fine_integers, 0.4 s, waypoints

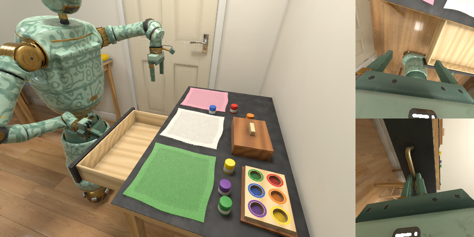R 344 -202 723, 97 -2 -26, 26 0 97, 10. L 518 132 951, 0 0 -100, 0 -100 0, 110. Base. Camera 907 -729 1298, -24 79 -56, 95 30 1
34377,-20151,72287,14076,13852,10582,975,51843,13250,95075,31406,10,-26,11000,0,0,0

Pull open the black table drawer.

32715,-20242,72438,14188,14012,10549,8,51742,13226,95144,31409,10,5,11000,60,28,2
